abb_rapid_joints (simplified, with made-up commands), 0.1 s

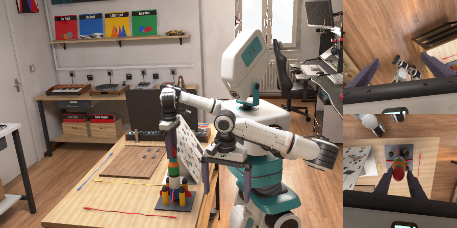R joints 112 21 -87 93 -68 99 -66, 421 -53 252, -1 0 -100, 64 77 0, 44. L joints 149 72 -123 105 -67 109 -103, 365 393 283, 0 0 -100, 70 -71 0, 128. Torso joints 380. Base. Camera 780 1282 890, -25 -92 -31, -96 29 -7
T_ROB_R: MoveAbsJ [112.0,20.6,-87.5,92.8,-68.4,99.1,-66.1], v10, fine, tool0;
T_ROB_R: g_MoveTo 43.8;
T_ROB_L: MoveAbsJ [149.0,71.5,-122.5,105.3,-66.7,108.7,-102.9], v10, fine, tool0;
T_ROB_L: g_MoveTo 128.0;
Set_torso [380.4];
Set_base [0.0,0.0,0.0];

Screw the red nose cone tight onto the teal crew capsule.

T_ROB_R: MoveAbsJ [109.6,20.3,-84.3,92.8,-70.5,101.4,-89.6], v150, fine, tool0;
